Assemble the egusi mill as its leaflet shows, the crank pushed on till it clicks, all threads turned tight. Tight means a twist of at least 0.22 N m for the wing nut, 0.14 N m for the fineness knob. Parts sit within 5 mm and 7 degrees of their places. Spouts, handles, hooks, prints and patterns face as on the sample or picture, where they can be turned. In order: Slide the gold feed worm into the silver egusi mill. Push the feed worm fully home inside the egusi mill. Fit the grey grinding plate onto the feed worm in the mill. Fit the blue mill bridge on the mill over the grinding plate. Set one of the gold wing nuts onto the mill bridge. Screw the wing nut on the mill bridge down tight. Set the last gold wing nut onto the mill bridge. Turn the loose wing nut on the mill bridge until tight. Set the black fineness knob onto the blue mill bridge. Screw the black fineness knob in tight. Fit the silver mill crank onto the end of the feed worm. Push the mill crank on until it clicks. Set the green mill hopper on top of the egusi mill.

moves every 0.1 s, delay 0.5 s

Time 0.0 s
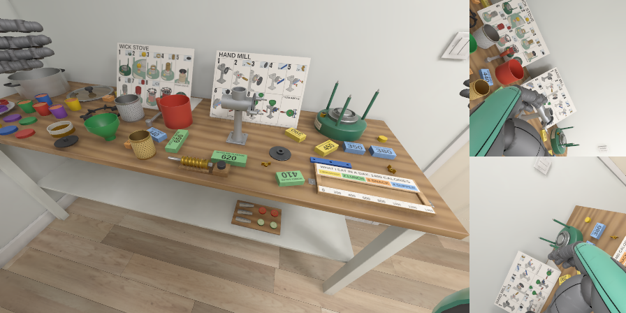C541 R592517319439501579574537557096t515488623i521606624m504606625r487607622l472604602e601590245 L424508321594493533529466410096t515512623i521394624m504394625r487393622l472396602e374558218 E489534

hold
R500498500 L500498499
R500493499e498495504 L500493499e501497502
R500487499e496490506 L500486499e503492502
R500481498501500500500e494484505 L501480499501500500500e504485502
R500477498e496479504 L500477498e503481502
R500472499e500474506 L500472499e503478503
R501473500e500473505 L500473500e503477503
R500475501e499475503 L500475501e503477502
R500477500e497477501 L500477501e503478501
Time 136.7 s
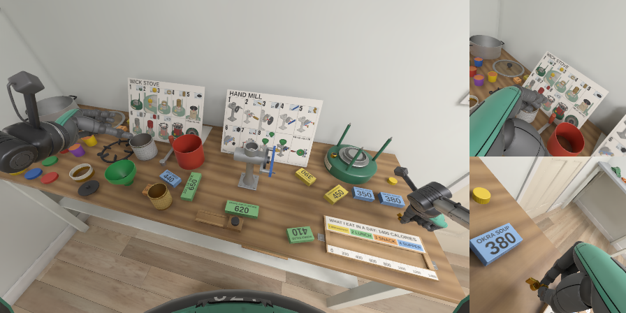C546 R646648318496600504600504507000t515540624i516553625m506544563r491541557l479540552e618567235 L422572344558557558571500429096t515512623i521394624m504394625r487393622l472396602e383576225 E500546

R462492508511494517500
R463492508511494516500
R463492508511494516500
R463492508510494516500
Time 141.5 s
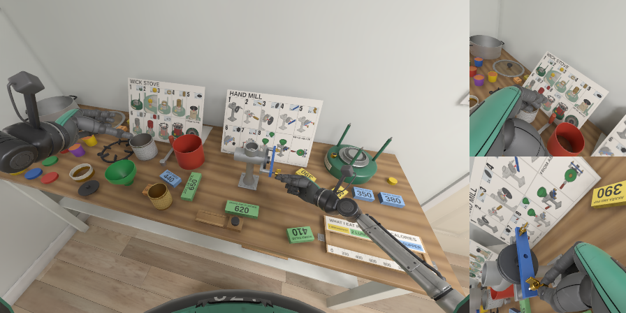C546 R537625345406505533530556577000t515541624i516554626m506545563r490543556l478542551e600591231 L422572345558557558571500429096t515512623i521394624m504394625r487393622l472396602e383576225 E500546

R498499501
R498500501
hold
hold
hold
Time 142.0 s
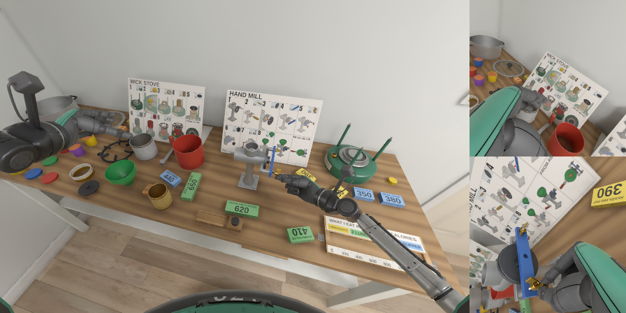C546 R537625345406505533530556577000t515541624i516554626m506545563r490543556l478542551e600591231 L422572345558557558571500429096t515512623i521394624m504394625r487393622l472396602e383576225 E500546

R498499500
R496499501
R495500501
R495500502
hold
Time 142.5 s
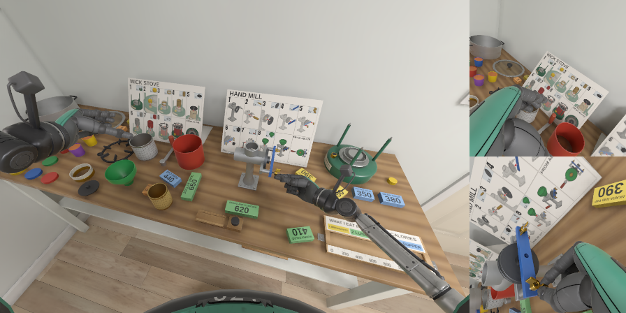C546 R537625345406505533530556577000t515541624i516554626m506545563r490543556l478542551e599591231 L422572345558557558571500429096t515512623i521394624m504394625r487393622l472396602e383576225 E500546

R500500500
hold
hold
hold
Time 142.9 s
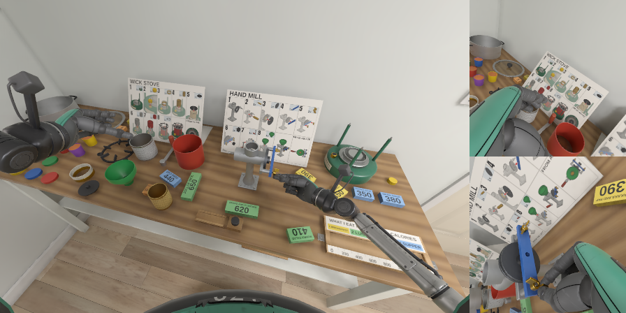C546 R535625345406505533530556577000t515540624i516554626m506545563r490543556l478542551e599591231 L422572345558557558571500429096t515512623i521394624m504394625r487393622l472396602e383576225 E500546

hold
hold
Rt501508497i501492497
Rt500502499i500498499
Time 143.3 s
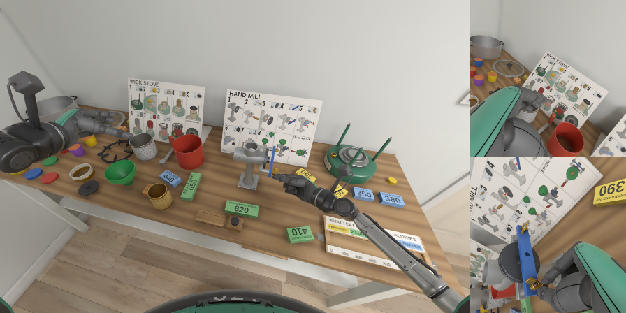C546 R535625345406505533530556577000t515540624i516554626m506545563r490543556l478542551e599591231 L422571345558557558571500429096t515512623i521394624m504394625r487393622l472396602e382576225 E500546

Rt500499500i500501500
Rt500499500i500501500
Rt501498500i500502500
Rt501498500i500503500
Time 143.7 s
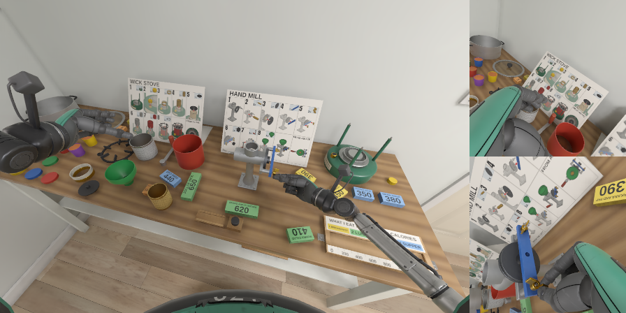C546 R535625345406505533530556577000t515540624i516554626m506545563r490543556l478542551e599591231 L422572345558557558571500429096t515512623i521394624m504394625r487393622l472396602e383576225 E500546

Rt500493500i499507500m500500502r500499502l500499501
Rt500489500i499512500m500497504r500497503l501497503
Rt500488500i499512500m500499507r500498506l500499504
Rm500500504r500499504l500499503
Rm500500503l500499506
Rm500501504r500500502
Rl501500504
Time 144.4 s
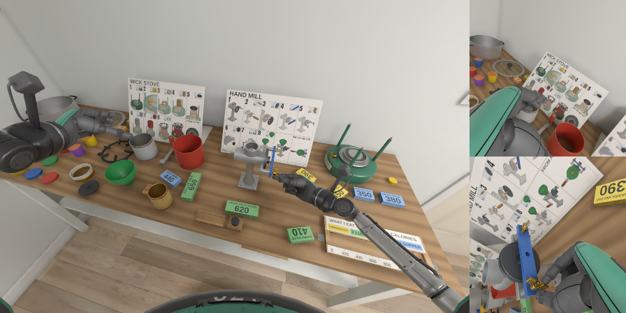C546 R535625345406505533530556577000t515536624i516558626m506545563r490543556l478542551e599592231 L422572345558557558571500429096t515512623i521394624m504394625r487393622l472396602e383576225 E500546

Rm500501503r500500502
Rm500500502r500500502
Rr500500502
Rm500500502r500500502
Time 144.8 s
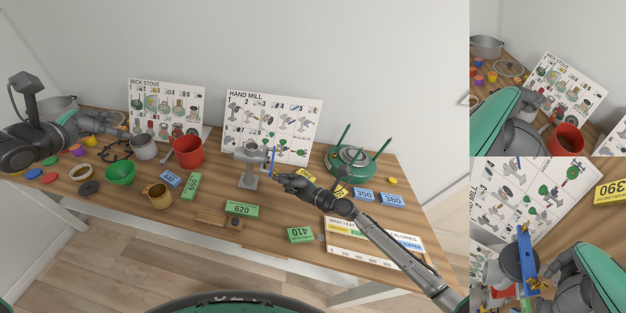C546 R535625345406505533530556577017t515524624i515570626m507543569r490541561l478539557e599592231 L422572345558557558571500429096t515512623i521394624m504394625r487393622l472396602e383576225 E500546

Rr500500502
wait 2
R500499500501500500500
R500498499502498500500
R500497498503497500500
R501496498505495501500
R501495498505496502500
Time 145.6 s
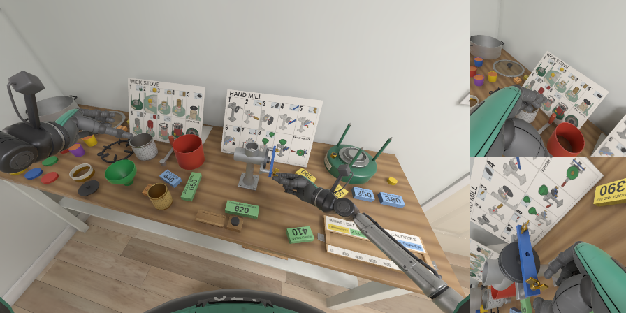C546 R535625345406505533530556577018t515524624i515570626m507544574r490540566l479539560e599591231 L422572345558557558571500429096t515512623i521394624m504394625r487393622l472396602e383576225 E500546

R500496498504496502500e494504497
R499498496503498501500e498501497
R499500494e499500495
R498501491e501500493
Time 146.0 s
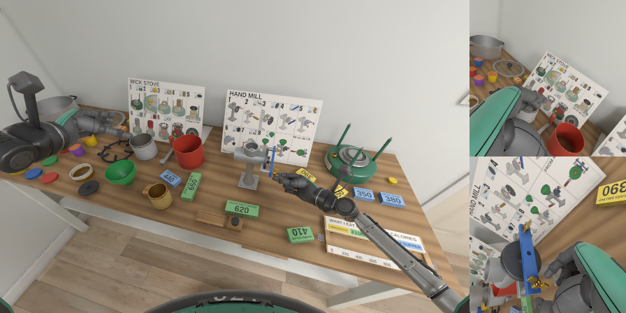C546 R535624345405504531528554579018t515524624i515570626m507544575r490540566l479539560e599592231 L422572345558557558571500429096t515512623i521394624m504394625r487393622l472396602e383576225 E500546

R497499490e503498492
R497496490e505496493
R497493490i500497499e506494493
R498490492e508494496
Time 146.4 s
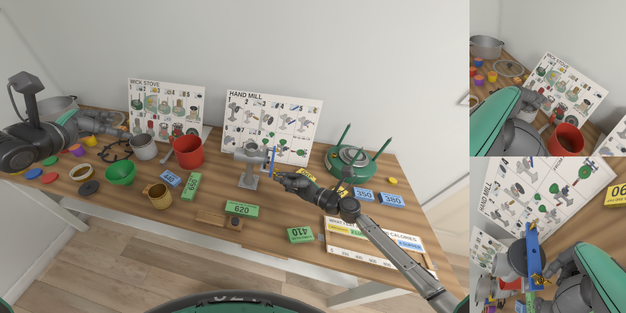C546 R535623344403501526523550584018t515524624i515570626m507544575r490540566l479539560e596594230 L422572345558557558571500429096t515512623i521394624m504394625r487393622l472396602e383576225 E500546

R498488495i500494499e508494499
R499488500i501492499e508494502
R500487503i501492499e507494505
R502488508i502492499e504496507
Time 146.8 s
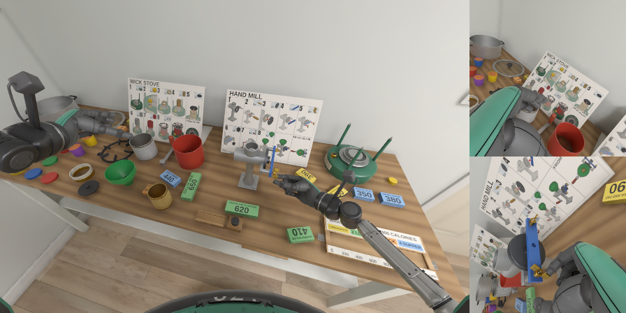C546 R534623340404500526523550584020t515524624i515573626m507544575r490540566l479539560e597593227 L422572344558558558571500429096t515512623i521394624m504394625r487393622l472396602e383576225 E500546

R502490511i502494499e502499509
R502495512e499502509
R502500512e496504509
R502504512i500503501e493505508
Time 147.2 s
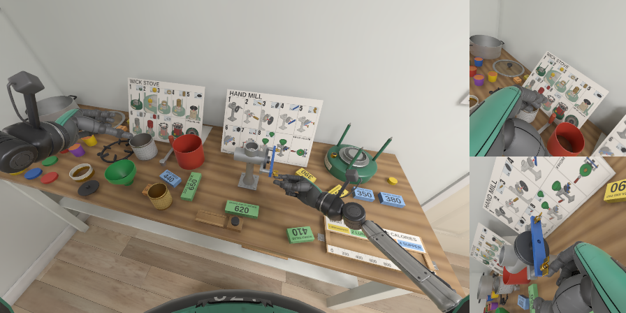C546 R534619338403501526523550583020t515524624i514573626m507544575r490540566l479539560e601590226 L422571344558557558571500429096t515512623i521394624m504394625r487393622l472396602e383576225 E500546

R502507511i500506501e492506507
R501510508i499508502e491507505
R501512504i499509502e491508502
R499513500i498509502e492507499
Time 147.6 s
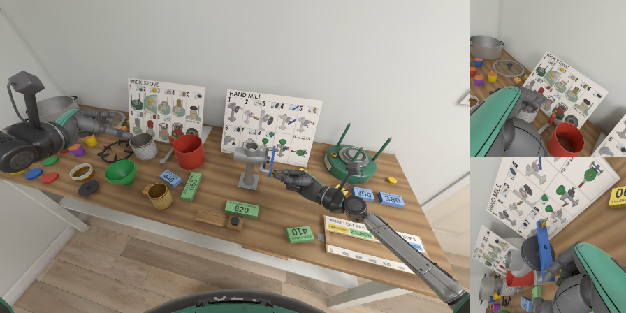C546 R534616341403500526523550584015t515524624i516564624m507544575r490540566l479539560e602589229 L422571345558557558571500429096t515512623i521394624m504394625r487393622l472396602e383576225 E500546

R499513497i498507501e493505497
R498511493i498506500e495504494
R498508490e498502492
R497505488e501500491
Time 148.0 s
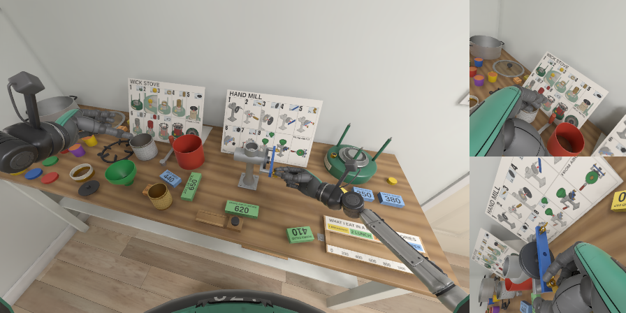C546 R535618345403500526523549584015t515524624i516564624m507544575r490540566l479539560e599591232 L422572345558557558571500429096t515512623i521394624m504394625r487393622l472396602e383576225 E500546

R497500488i499499500e503498491
R497496489i500497500e505495492
R497493490i500495499e506494494
R498490493i501493499e508493496
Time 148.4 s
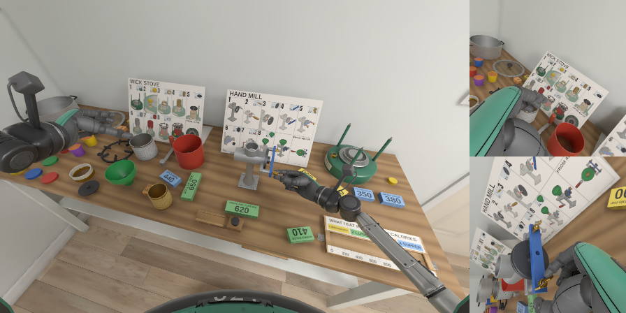C546 R535622344403500526523549584019t515524624i515572626m507544575r490540566l479539560e597593230 L422572344558557558571500429096t515512623i521394624m504394625r487393622l472396602e383576225 E500546

R498488496i501492499e508493499
R500488500i501491499e508494502
R501487503i502490499e507494504
R502488508i502491499e505497507
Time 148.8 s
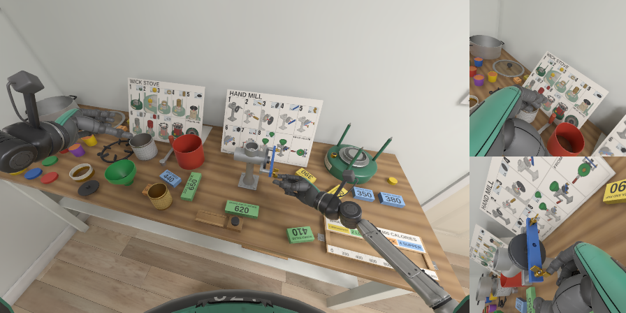C546 R534622340404500526523550584021t515524624i514577626m507544575r490540566l479539560e597593227 L422571344558557558571500429096t515512623i521394624m504394625r487393622l472396602e383576225 E500546

R502489511e502499509
R502495512e499502509
R502499512e496503509
R502504512i500503501e493505508
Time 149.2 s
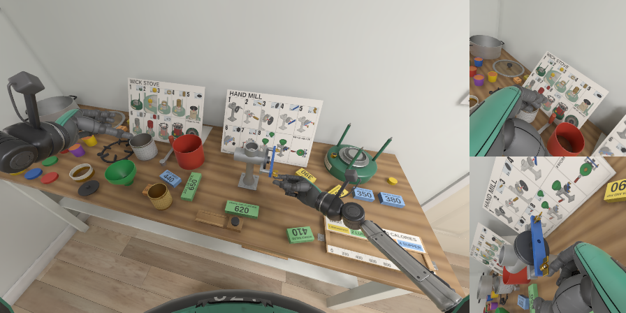C546 R533619338403501526523550583020t515524624i514574626m507544575r490540566l479539560e601590226 L422572344558558558571500429096t515512623i521394624m504394625r487393622l472396602e383576225 E500546

R502507511i500505501e491507507
R501511508i499507501e491508505
R500513504i499508502e491508502
R499513500i499509502e492506499
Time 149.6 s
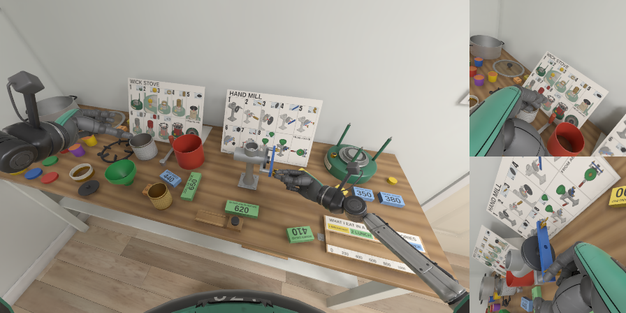C546 R534616341403500526523550584015t515524624i516564624m507544575r490540566l479539560e602589229 L422571345558557558571500429096t515512623i521394624m504394625r487393622l472396602e382576225 E500546

R499512497i499509501e493505496
R498511493e495504494
R498510490i498505500e497502492
R497505488e501500491
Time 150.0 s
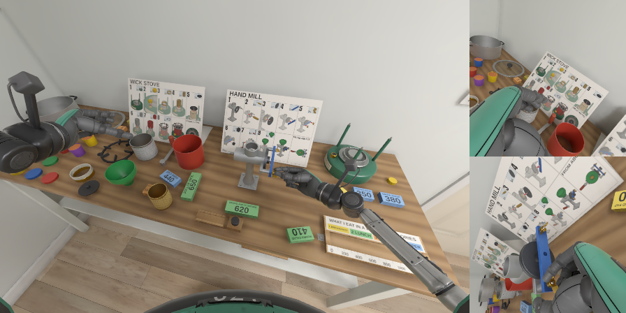C546 R535617345403500526523549584014t515524624i516563624m507544575r490540566l479539560e599591232 L422572345558557558571500429096t515512623i521394624m504394625r487393622l472396602e383576225 E500546

R497501487e503498491
R497497488i499497500e505496492
R497493490i500495500e507494494
R498490493i500493499e508493497
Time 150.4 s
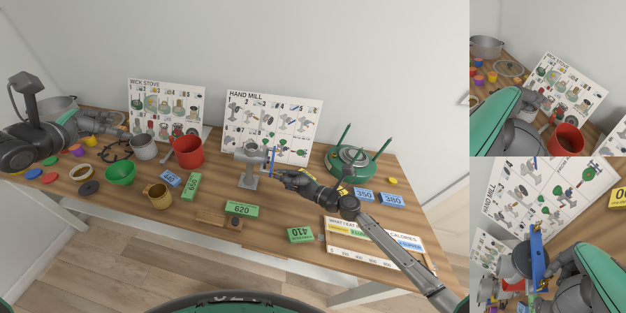C546 R535622345404500526523549584019t515524624i516572626m507544575r490540566l479539560e597593231 L422572345558557558571500429096t515512623i521394624m504394625r487393622l472396602e383576225 E500546

R498488496i501492499e508493499
R499490498i502491499e506495501
Ri502491499e502498501
Ri502491499
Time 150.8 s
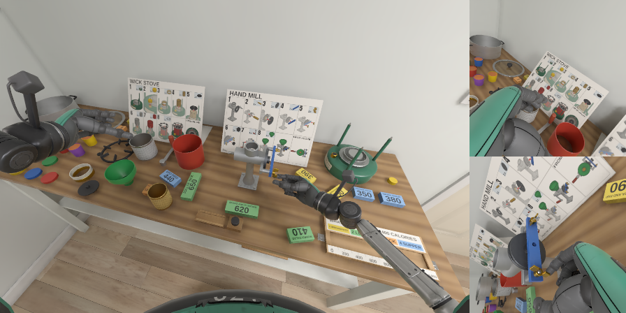C546 R534622340404500526523550584021t515524624i514577626m507544575r490540566l479539560e598593227 L422571344558558558571500429096t515512623i521394624m504394625r487393622l472396602e383576225 E500546

Ri502492499
Ri501495499
hold
R500496502
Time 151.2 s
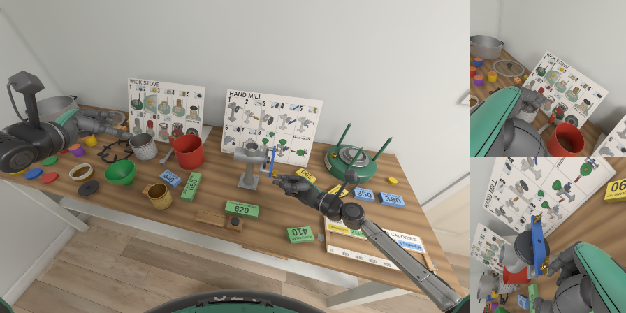C546 R533619338403501526523550584020t515524624i514574626m507544575r490540566l479539560e601590226 L422571344558558558571500429096t515512623i521394624m504394625r487393622l472396602e383576225 E500546

R501492504i501499500
R502491507
R502492510i500501501
R502496511
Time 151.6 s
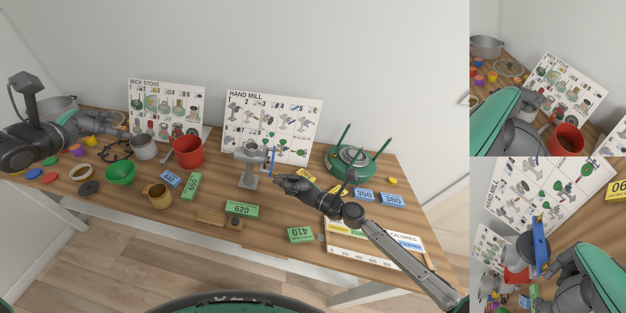C546 R533619338403500526523550584017t515524624i515567625m507544575r490540566l479539560e601590226 L422572344558557558571500429096t515512623i521394624m504394625r487393622l472396602e383576225 E500546

R502499512i500504501
R502505512i500505501
R502508511i500506501
R502511507i499507501
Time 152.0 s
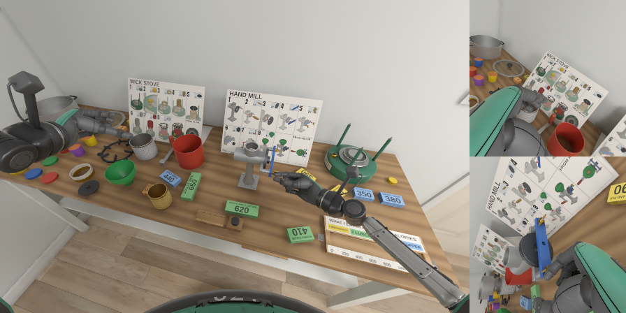C546 R533617339403500526523550584016t515524624i515566625m507544575r490540566l479539560e602589228 L422572345558557558571500429096t515512623i521394624m504394625r487393622l472396602e383576225 E500546

R501512504i499508500
R500513500
R499512496i499506500
R498511493
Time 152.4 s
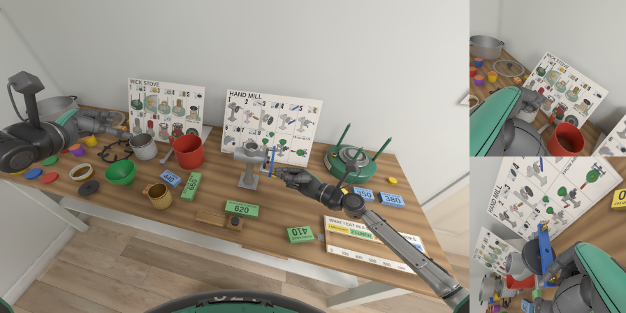C546 R535616344403500526523549584015t515524624i516565625m507544575r490540566l479539560e601590231 L422571345558557558571500429096t515512623i521394624m504394625r487393622l472396602e383576225 E500546

R498508490
R497504488i499501500
R496500488i499499500
R497496489i499497500
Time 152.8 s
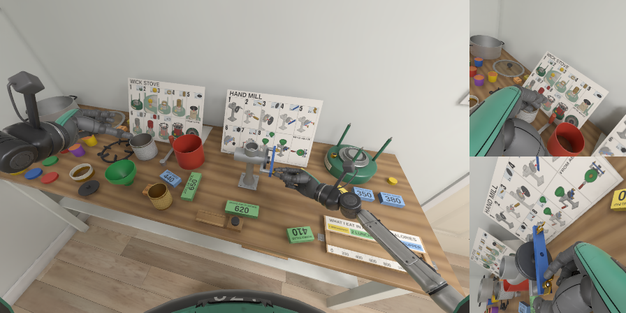C546 R535620346403500526523549584018t515524624i516570625m507544575r490540566l479539560e598593232 L422572345558557558571500429096t515512623i521394624m504394625r487393622l472396602e383576225 E500546

R497493490i499495500
R498490493i500493500
R498488496i501491499
R499488500i501490499
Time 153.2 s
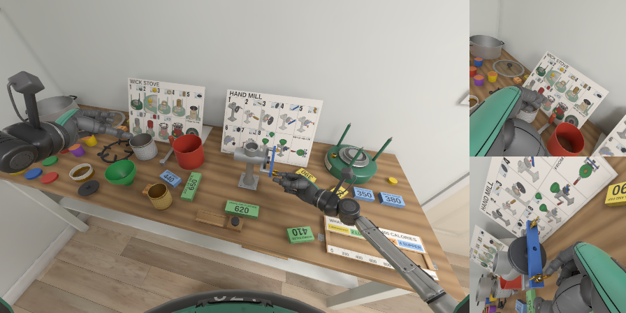C546 R534623342403500526523549584020t515524624i515575626m507544575r490540566l479539560e596594229 L422572344558557558571500429096t515512623i521394624m504394625r487393622l472396602e383576225 E500546

R500487503i502490499
R502488507i502491499
R502489511i501493499
R502495512
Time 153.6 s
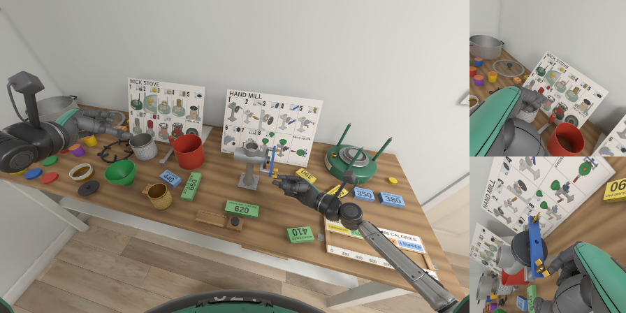C546 R533621339404501526523550584021t515524624i513577626m507544575r490540566l479539560e599591226 L422572344558558558571500429096t515512623i521394624m504394625r487393622l472396602e383576225 E500546

R502499513i500501500
R503504512i500503501
R502507511i500505501
R502510508i500507501
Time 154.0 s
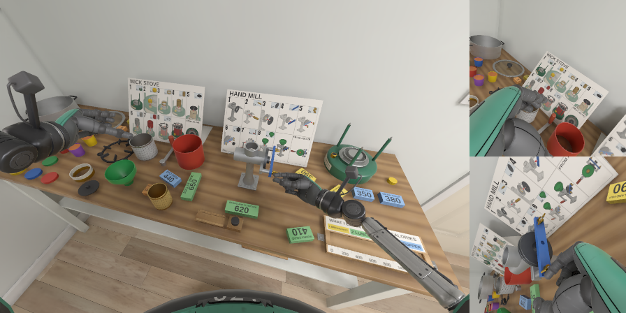C546 R533618339403501526523550583018t515524624i514569625m507544575r490540566l479539560e602589227 L422571345558557558571500429096t515512623i521394624m504394625r487393622l472396602e382576225 E500546

R501512505i499509501
R500513501i499510502
R499513497i499510502
R498512493i499507501
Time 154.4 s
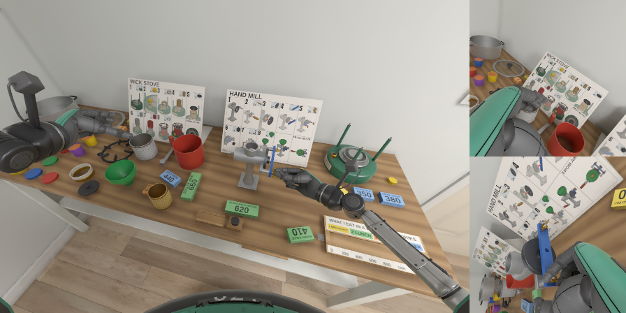C546 R534616344403500526523550584014t515524624i516562624m507544575r490540566l479539560e601590231 L422571345558557558571500429096t515512623i521394624m504394625r487393622l472396602e383576225 E500546

R497509490
R497505488
R497501488i499499499
R497497489
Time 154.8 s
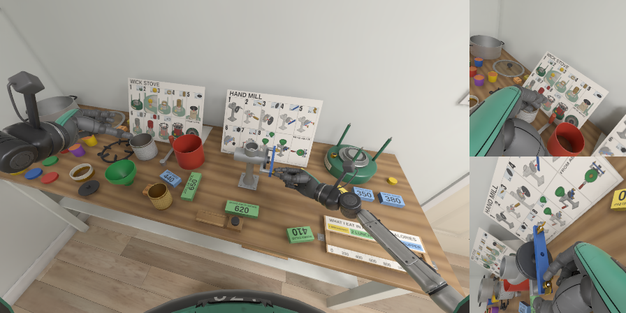C546 R535620346403500526523549584016t515524624i516567625m507544575r490540566l479539560e597593232 L422572345558557558571500429096t515512623i521394624m504394625r487393622l472396602e383576225 E500546

R497494491i499495499
R498493493i499494500
R499493495i500492500
R499497498i501490499
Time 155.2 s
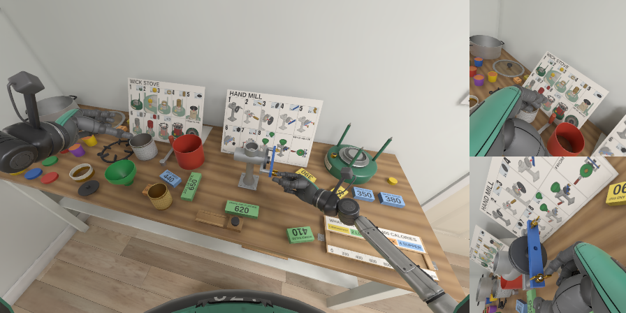C546 R534623342404500526523549584021t515524624i515575626m507544575r490540566l479539560e596594229 L422572344558557558571500429096t515512623i521394624m504394625r487393622l472396602e383576225 E500546

R500504500i502488499
R500505501i502487498
Ri502488498
R500497500i501491498
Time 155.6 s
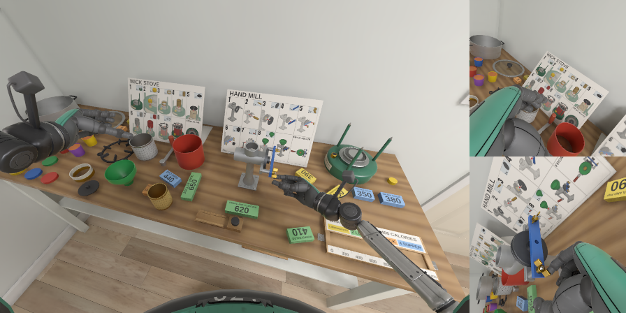C546 R533622339404501526523550584022t515524624i514577626m507544575r490540566l479539560e598592226 L422572344558558558571500429096t515512623i521394624m504394625r487393622l472396602e383576225 E500546

R499493499
R499489498i501492499
R500488499
R500487500i502491499
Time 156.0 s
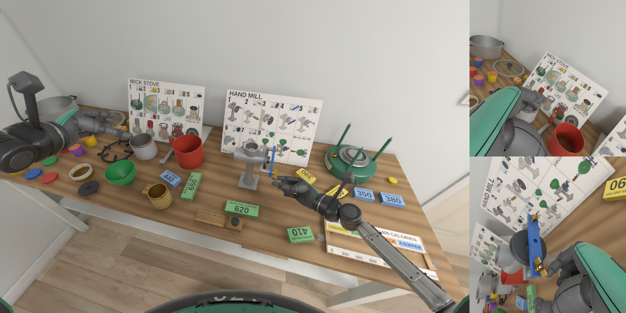C546 R533622339403500526523550584019t515524624i514573626m507544575r490540566l479539560e597593226 L422572344558558558571500429096t515512623i521394624m504394625r487393622l472396602e383576225 E500546

R500485501
R500484503501500500500
R501482504i503488498
R501483505i503486497e508493506
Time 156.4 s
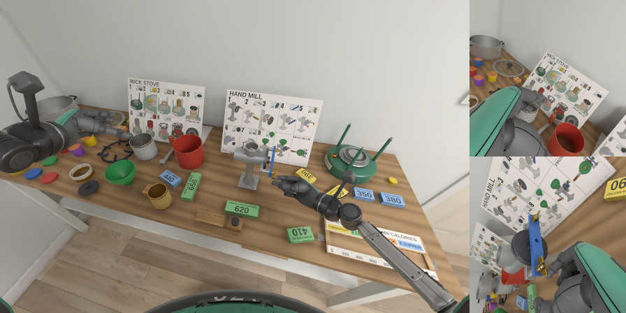C546 R533621338403501526523550583018t515524624i514570625m507544575r490540566l479539560e599592226 L422572344558558558571500429096t515512623i521394624m504394625r487393622l472396602e383576225 E500546

Ri504485497e505496505
Ri504483497
R501486506i504482496
Ri504481496
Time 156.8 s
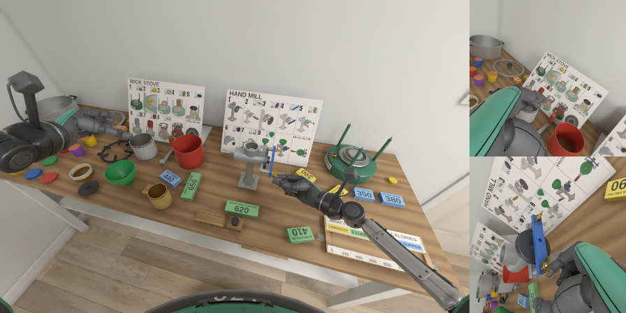C546 R533619338403501526523551583020t515524624i514574626m507544575r490540566l479539560e602589227 L422572344558558558571500429096t515512623i521394624m504394625r487393622l472396602e382576225 E500546

R501488505i504481496
R500495504i504480496
R504502501t499495500i504485497
R517507495t500494500i504487497
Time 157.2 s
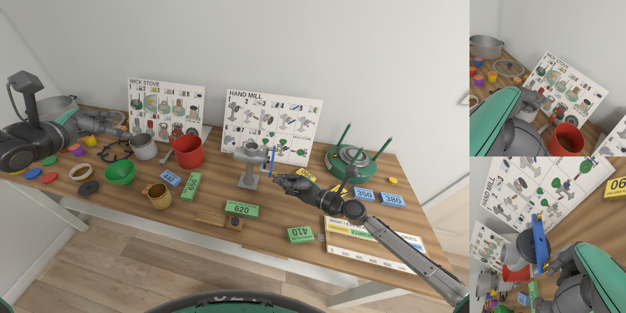C546 R533618338403502525522553582020t515524624i514575626m507544575r490540566l479539560e604587228 L422571344558558558571500429096t515512623i521394624m504394625r487393622l472396602e382576225 E500546

R527503490t500495500i504491497
R527482491i501500499
R515463494502499498500i498512502
R501456497504495494500i497514503
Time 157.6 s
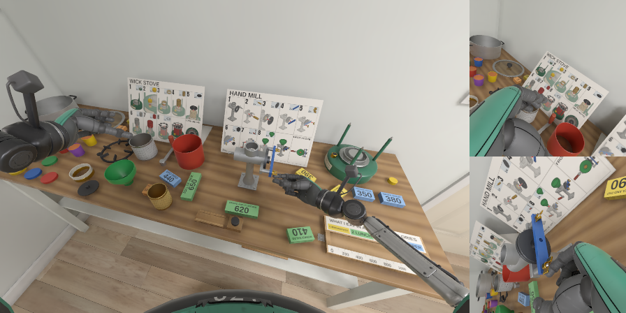C546 R533618338403501525522553582019t515524624i514572625m507544575r490540566l479539560e603587228 L422571344558558558571500429096t515512623i521394624m504394625r487393622l472396602e382576225 E500546

R491464497506491490500
R486476497507489487500
R485487496508488486500
R486494496509488486500i500501500
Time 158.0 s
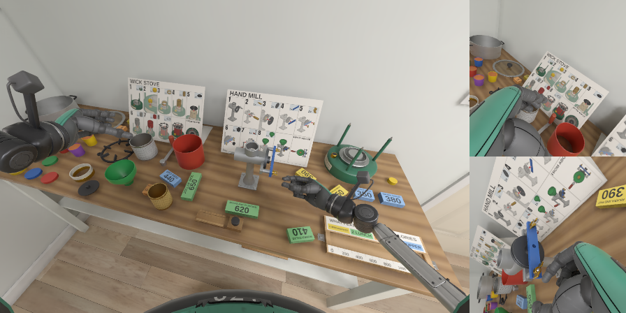C546 R541617336403501526523550583019t515518624i518561622m507544575r490540566l479539560e603588222 L422571345558557558571500429096t515512623i521394624m504394625r487393622l472396602e383576225 E500546

R486497495509488486500
R485498496508488486500
R485498496508488486500
R485497496508488486500
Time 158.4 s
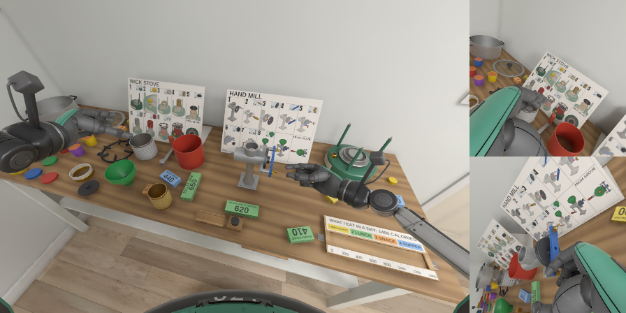C546 R539603334402511517520542589026t515518624i515574625m507544575r490540566l479539560e613577226 L422571344558557558571500429096t515512623i521394624m504394625r487393622l472396602e383576225 E500546

R485497495508489486500
R484497495508489486500
R484498495508488486500
R484497495509488486500
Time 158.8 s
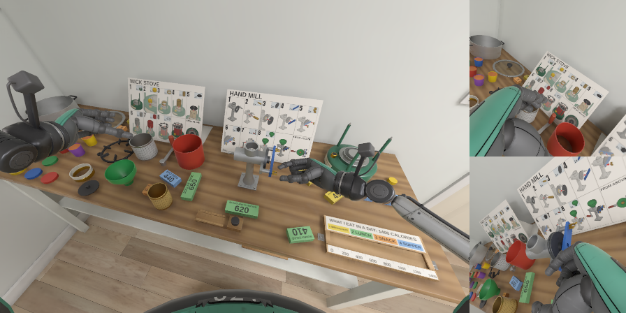C546 R533602332404529503511528595027t515518624i515575625m507544575r490540566l479539560e614575231 L422571345558557558571500429096t515512623i521394624m504394625r487393622l472396602e382576225 E500546

R484497495509488486500
R484498495508488485500
R484498495508488486500
R483497495508488486500
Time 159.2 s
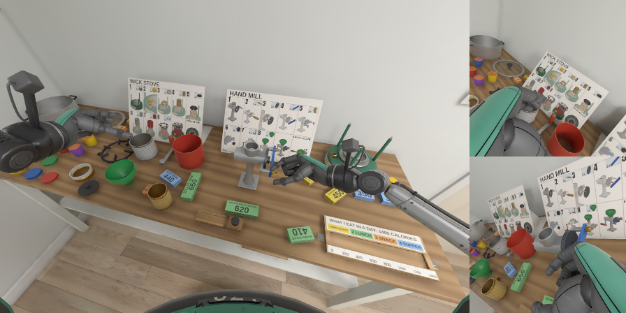C546 R527602330412547493500516599027t515518624i515575625m507544575r490540566l479539560e615574237 L422571344558557558571500429096t515512623i521394624m504394625r487393622l472396602e383576225 E500546

R484498495508488486500
R484498495508489486500
R483498494509489486500
R483498494509488486500
